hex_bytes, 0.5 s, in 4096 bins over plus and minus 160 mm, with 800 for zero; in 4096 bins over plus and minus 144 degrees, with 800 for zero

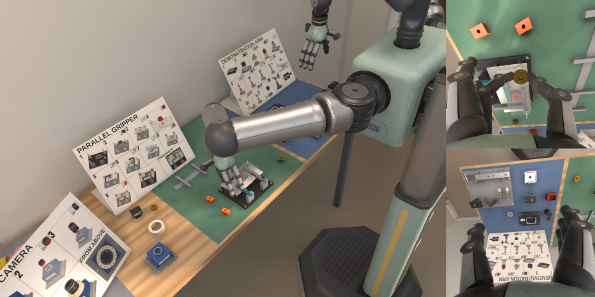R 312 756 1346, 0 100 0, -70 0 -72, 126, tips 0 -75 145, 23 74 147, 0 74 147, -23 74 147. L -88 1021 953, 0 100 -1, -56 1 83, 19, tips 0 20 144, 23 -79 145, 0 -17 146, -23 -78 145. Base. Camera 1098, -6 67 74, 100 9 0

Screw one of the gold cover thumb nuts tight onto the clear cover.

7F880880280080080000080080080080080080080080080080080080080A8058068007F8B94FFF80080C80D8008008008007F280C800800800800800800
